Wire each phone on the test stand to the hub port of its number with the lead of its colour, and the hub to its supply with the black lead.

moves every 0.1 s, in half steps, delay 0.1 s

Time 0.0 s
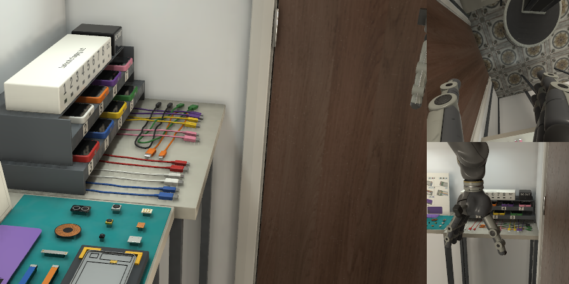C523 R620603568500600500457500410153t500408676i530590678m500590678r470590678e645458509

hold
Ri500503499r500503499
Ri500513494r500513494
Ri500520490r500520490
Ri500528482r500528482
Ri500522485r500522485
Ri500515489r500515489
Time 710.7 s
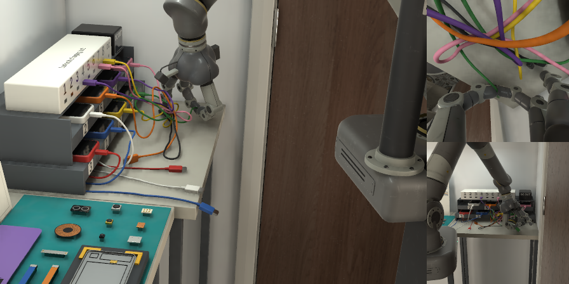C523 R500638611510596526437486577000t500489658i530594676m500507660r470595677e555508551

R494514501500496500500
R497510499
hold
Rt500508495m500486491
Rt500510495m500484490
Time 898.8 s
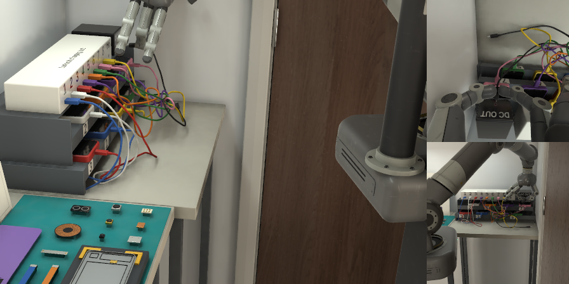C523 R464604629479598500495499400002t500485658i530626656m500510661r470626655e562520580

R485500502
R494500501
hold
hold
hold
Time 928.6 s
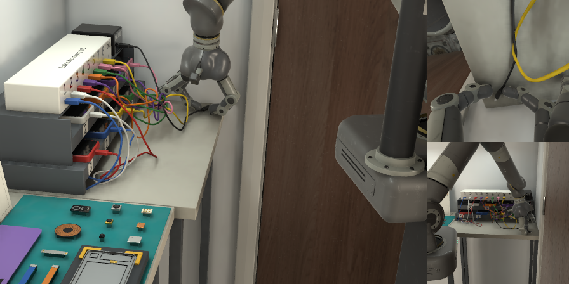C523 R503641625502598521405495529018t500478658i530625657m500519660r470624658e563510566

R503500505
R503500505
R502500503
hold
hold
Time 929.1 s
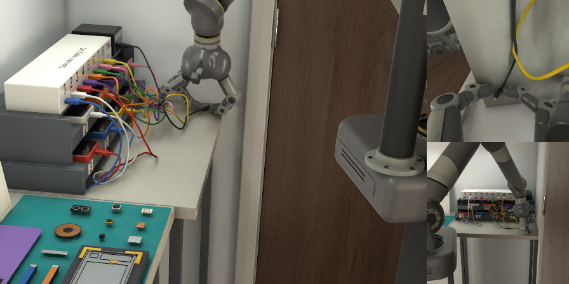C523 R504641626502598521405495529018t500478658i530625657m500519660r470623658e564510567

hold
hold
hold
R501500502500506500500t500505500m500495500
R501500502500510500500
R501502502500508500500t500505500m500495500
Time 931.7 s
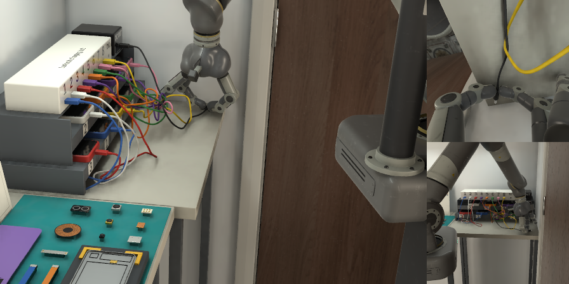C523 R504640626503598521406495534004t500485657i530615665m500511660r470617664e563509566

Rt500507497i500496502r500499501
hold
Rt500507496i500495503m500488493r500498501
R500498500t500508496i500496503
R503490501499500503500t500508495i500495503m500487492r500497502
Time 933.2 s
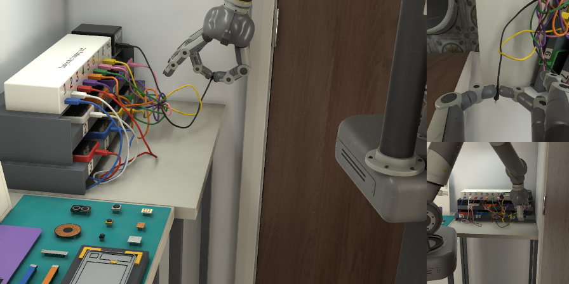C523 R505615617471595511404471500003t500485658i530596676m500511660r470598675e591495561

R457456487503430505500t500513492m500479486
R457464487502436503500i500501500r500499500
R459472488501444502500t500514491m500478485r500498500
R463482490501456502500i500499501r500498501
R470488490500466500500
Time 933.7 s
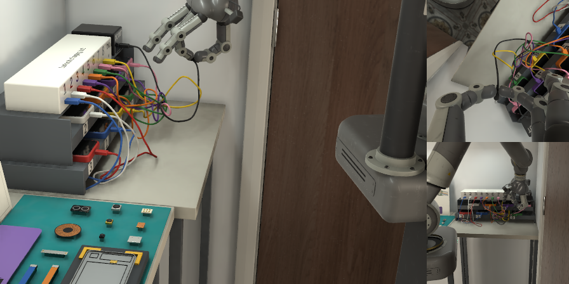C523 R493605613466594495422469445003t500485658i530597675m500512660r470596675e593499570

R481494493500482500500
R493498497500496500500
hold
hold
hold
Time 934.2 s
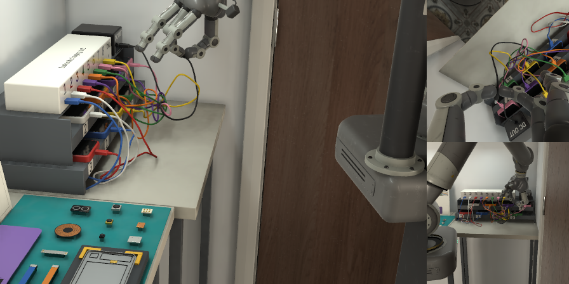C523 R490604611467594491429470437003t500485658i530596676m500512660r470595676e591500572

Ri500509495r500508496
Ri500514492r500514492
Ri500514492r500514492
Ri500513491r500513492
Ri500513491r500513491
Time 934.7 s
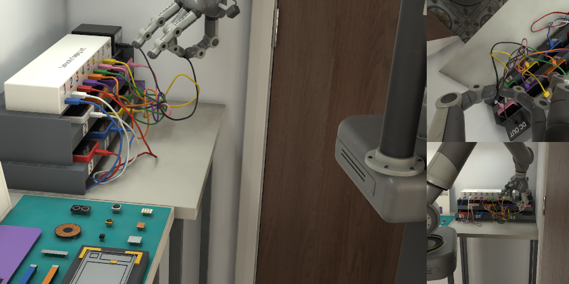C523 R490604611467594491429469437003t500485658i530610668m500512660r470610668e591500572

Ri500513490r500513490
Rr500512491
Ri500507494
hold
hold
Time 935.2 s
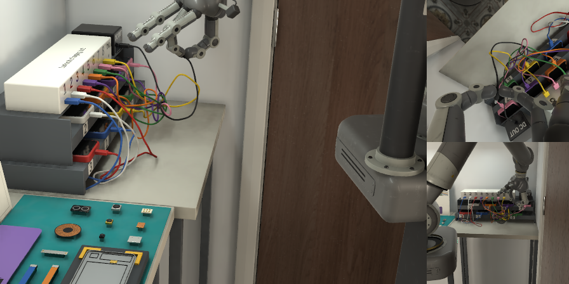C523 R490604611467594491429469437003t500485658i530625657m500512660r470625656e591500572

R489496497500486500500
R475494494502472499500
R464492492502464496500
R458490489502456496500
R448490485502446496500
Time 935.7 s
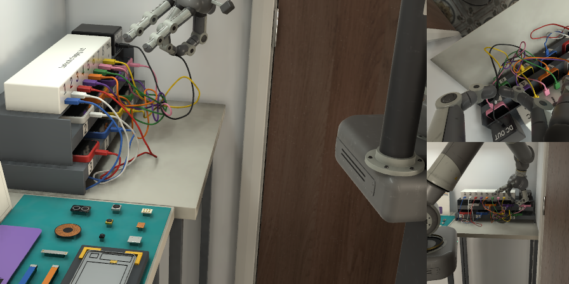C523 R483602609472595485448472419003t500485658i530625656m500512660r470625656e586506578

R441494485501440494500
R439500486500444493500
R443506488500452493500
R452506492500460493500
R462506496500470493500
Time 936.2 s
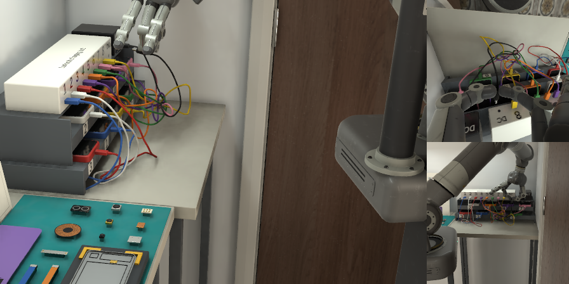C523 R468602606489596475492474404003t500485658i530625656m500512660r470625656e566522585

R473506498501480494500
R483506499500486496500
R490502499
hold
hold
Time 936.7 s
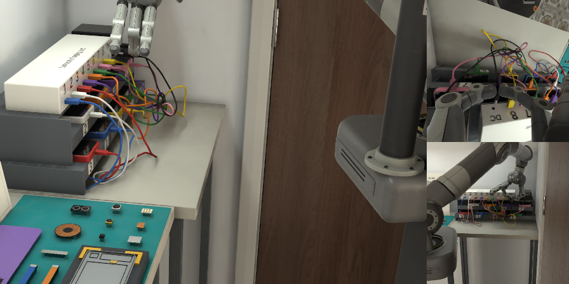C523 R464603605495596474502474404003t500485658i530625656m500512660r470625656e558529584

hold
hold
R494500501
R488502503
R483504503
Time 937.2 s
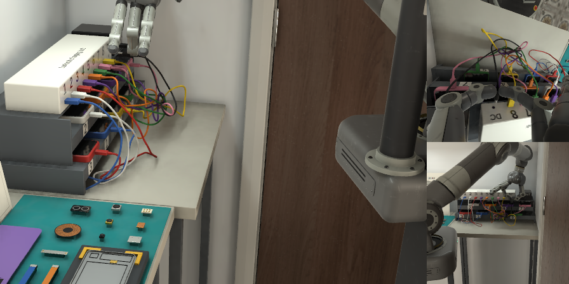C523 R462603606495596474502474404003t500485658i530625656m500512660r470625656e556530584

R483504503
R485502502
R488502503
hold
hold
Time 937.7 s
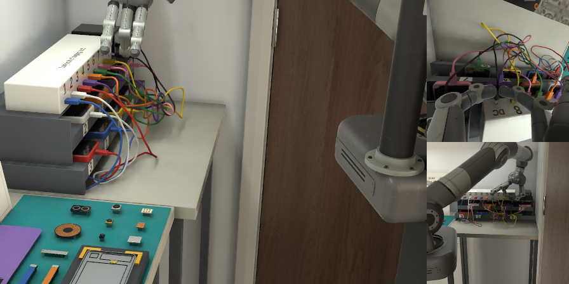C523 R459604606495596474502474404003t500485658i530625656m500512660r470625656e552534583

hold
hold
hold
R499500498
R496502498
hold
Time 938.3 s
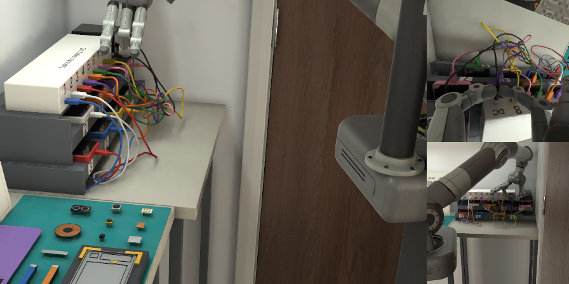C523 R459604606495596474502474404003t500485658i530625656m500512660r470625656e552535583

R497502499
hold
hold
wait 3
R500502500
R498504501
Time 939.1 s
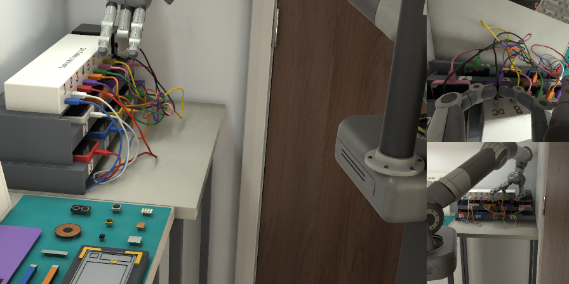C523 R458605606495596474502474404003t500485658i530625656m500512660r470625656e551535583

hold
hold
R497500499
R496500500
hold
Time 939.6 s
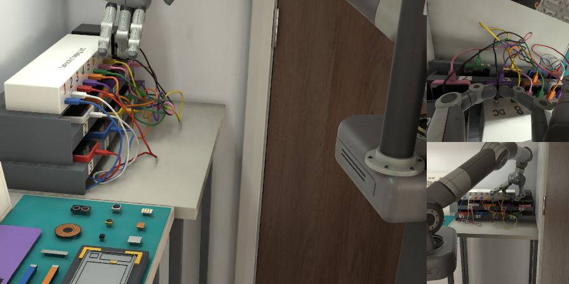C523 R458605606495596474502474404003t500485658i530625656m500512660r470625656e551536583

hold
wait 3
R497498499
R496498498502500499500
R494498499
R494496499
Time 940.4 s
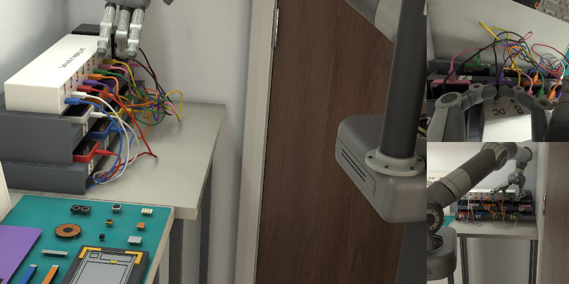C523 R457605606495597474501474403003t500485658i530625656m500512660r470625656e550536583

R493496497500500500500
hold
R494496499500500500500
hold
R494498499500500500500
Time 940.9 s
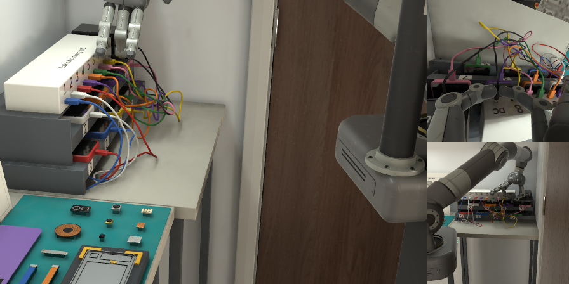C523 R457605606496596474501474403003t500485658i530625656m500512660r470625656e550537582

hold
hold
hold
R494496499499500506500
R496496498499502510500
R496494498499502513500
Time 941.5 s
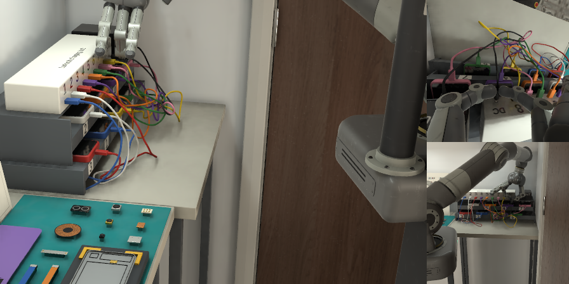C523 R457605606493596474501474404003t500485658i530625656m500512660r470625656e552535584

R496494498499502513500
R496492498499502513500i500501499r500501499
R496492498500502512500
R496492498501500509500
hold
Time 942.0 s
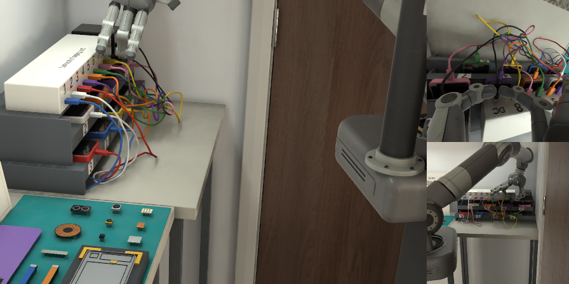C523 R457605606483595473501473404003t500485658i530626655m500511660r470626656e559530586

hold
hold
hold
R493492497499498498500
R492490495499498494500
R492492495499498494500
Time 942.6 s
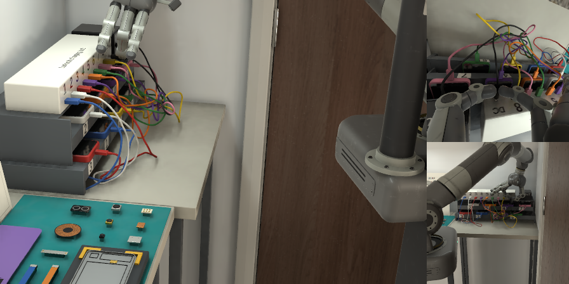C523 R457605606485595472501472404003t500485658i530626655m500511660r470626656e557532586

R490492495500498496500
R488492496
R485494495
R485494495
R483492496
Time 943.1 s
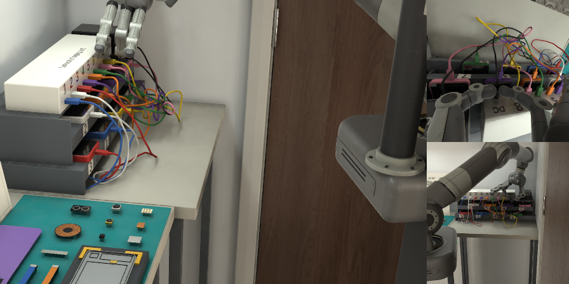C523 R456605606489595472500472404003t500485658i530626655m500511660r470626656e554534585

R488494496
R490494495
hold
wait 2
R487494494
R484494493
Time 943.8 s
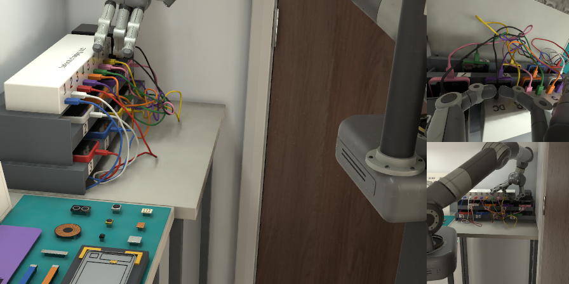C523 R456604606489595472500472404003t500485658i530626655m500511660r470626656e553535584

R484494493
R483494492
hold
hold
hold
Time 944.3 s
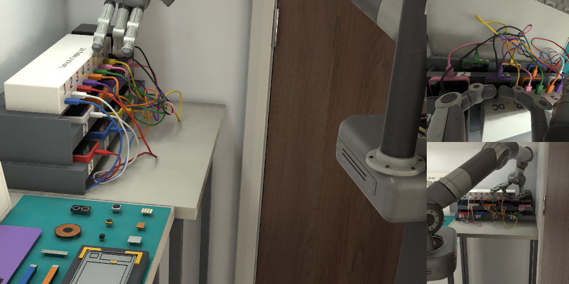C523 R456604606489595472500472404004t500485659i530626655m500511660r470626656e553535584

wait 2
R490498495
R493498497500498500500
R499500498
R502500499500500500500
hold
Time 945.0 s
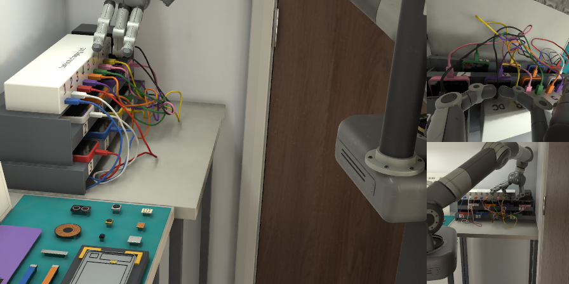C523 R456604606489595472500472404004t500485659i530626655m500511660r470626656e553534584

hold
R502500499
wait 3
Rt500513491m500480486
Rt500506496m500490494
R500498500t500499500m500500501
Rt500498500m500502500
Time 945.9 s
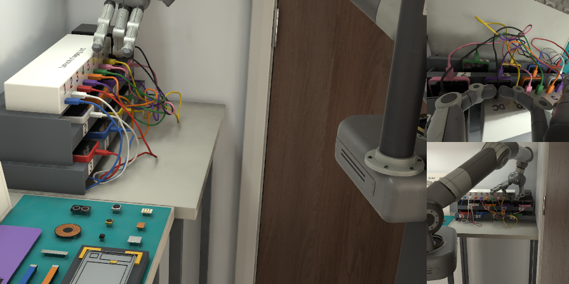C523 R456604606489595472500472404004t500484659i530626655m500511661r470626656e553535584

R500500500t500497500m500504500
Rt500496500m500505500
Rt500493500i500499501m500508500
Rr500499501
Rt500497499
Ri500499501
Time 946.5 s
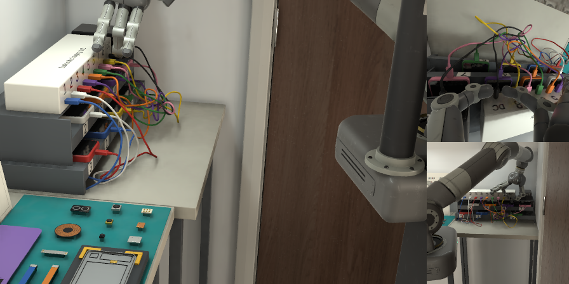C523 R456604606489595472500472404019t500477659i530626656m500520661r470626656e553535584

Rr500499501
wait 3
R503498501
R506496499
R509494499
R514486500501500502500
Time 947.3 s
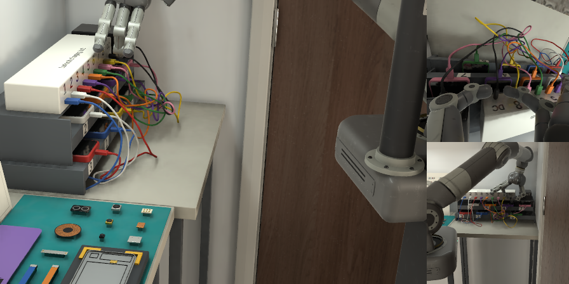C523 R457604606489595472500472404020t500477658i530625657m500521661r470625657e554533584

R519478500502500503500
R524468497504500507500
R531462497507502507500
R543458494509504506500
R550456490510504505500
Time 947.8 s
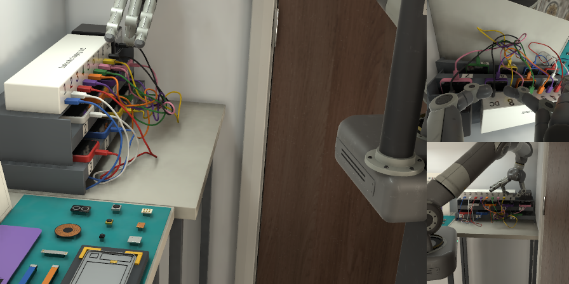C523 R464595605484596478500477403020t500477658i530625657m500521661r470625657e567520583

R540468492507504503500
R517488497503502501500
hold
hold
R532488494506502501500t500499500m500501499
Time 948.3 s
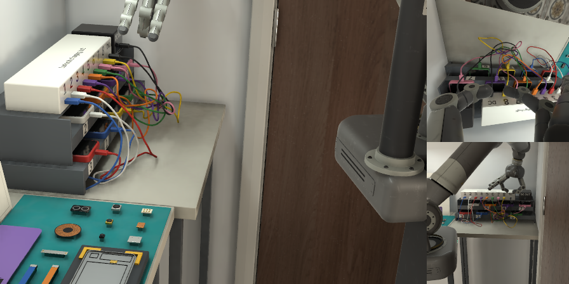C523 R469591605482597481499481402020t500477658i530625657m500521661r470625657e573514580

R566478492511506503500t500490501m500510500
R589472487515508502500t500484504m500518506
R594474488514508500500t500482509m500518509
R597478489512508500500
R601482488512506500500
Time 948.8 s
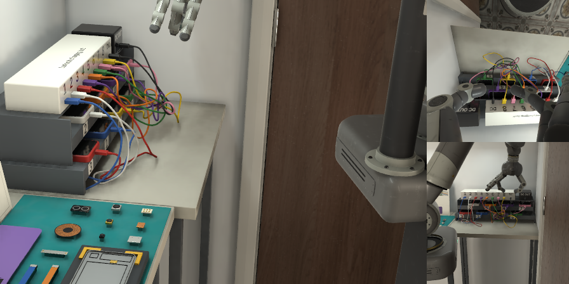C523 R492585602479598495492493401055t500461665i530625657m500539668r470625657e594496564

R601488488509502499500
R592492489503500498500t500498501
R580494492503502498500
R568494492t500500499
R555496494501500497500
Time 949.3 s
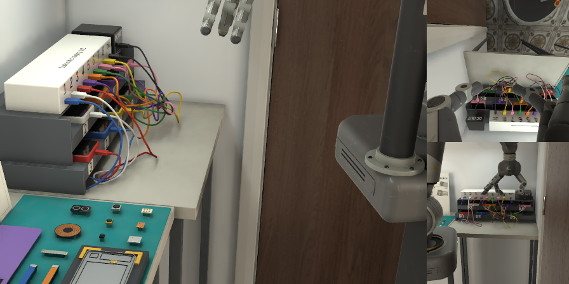C523 R516583600478598502490500401061t500456668i530625657m500540669r470625657e604486540

R541498498501500497500
R522498498
R506498499
hold
hold
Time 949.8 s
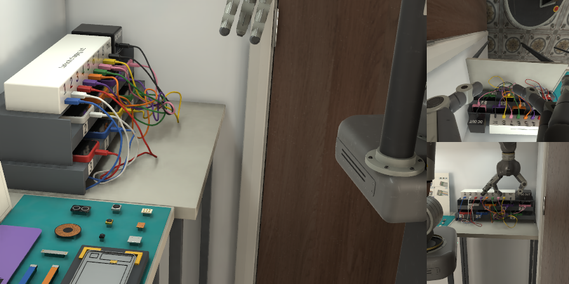C523 R522583600479598502490500401060t500457667i530625657m500540669r470625657e605485534

hold
hold
hold
hold
hold
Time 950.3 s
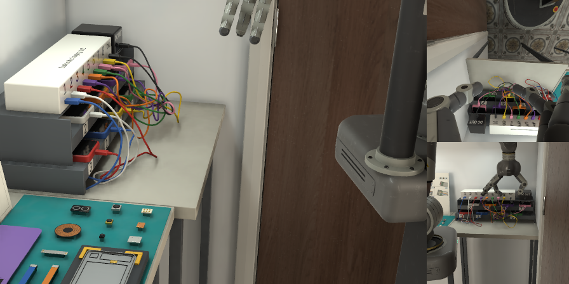C523 R521583600479598502490500401060t500457667i530625657m500540669r470625657e605485534

hold
hold
hold
hold
hold
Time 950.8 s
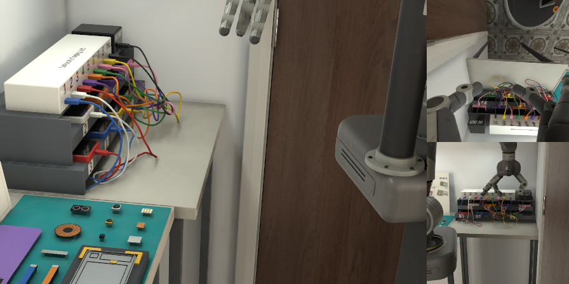C523 R521583600479598502490500401060t500457667i530625657m500540669r470625657e605485534

done
